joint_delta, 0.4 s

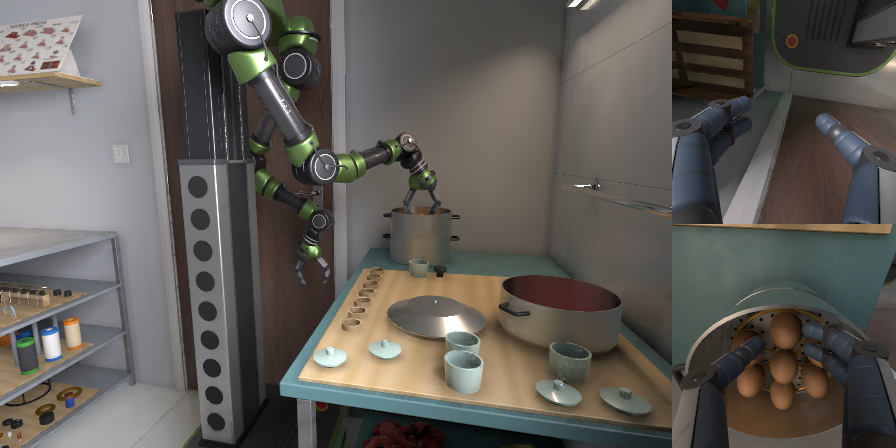R joints -51 27 79 -26 -76 -135, 491 213 967, -2 2 -100, -99 -11 1, 37, tips 0 -27 145, 12 26 146, -12 27 147. L joints -2 -40 101 1 -92 1, 108 220 711, 15 0 -99, -99 0 -15, 64, tips 0 41 145, 12 -40 146, -12 -40 146. Torso joints 714. Base. Camera 506 -1052 1163, -23 96 -18, 97 23 -1

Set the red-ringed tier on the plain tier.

R567500577454390659502t500499500i500501500m500500500 L502500500499500499501t500500500i500500500m500500500 B500500500
